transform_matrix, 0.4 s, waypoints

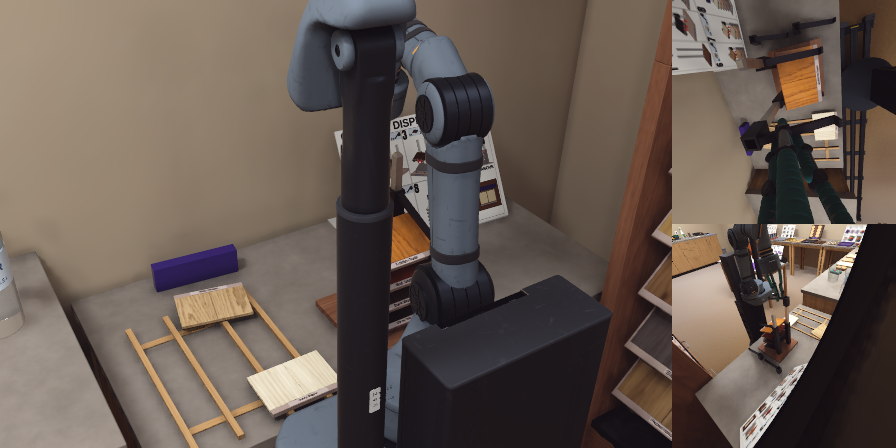R 492 -178 373, 25 0 -97, -83 -51 -22, 22. Base. Camera -567 495 1037, 73 -43 -53, -51 -86 0
matrix: 0.492 -0.833 0.255 0.492 -0.861 -0.509 -0.001 -0.178 0.131 -0.219 -0.967 0.373; gripper: 0.022
base: 0.000 0.000 0.000

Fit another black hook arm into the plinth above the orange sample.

matrix: 0.492 -0.832 0.257 0.492 -0.861 -0.509 0.000 -0.178 0.130 -0.221 -0.966 0.320; gripper: 0.014
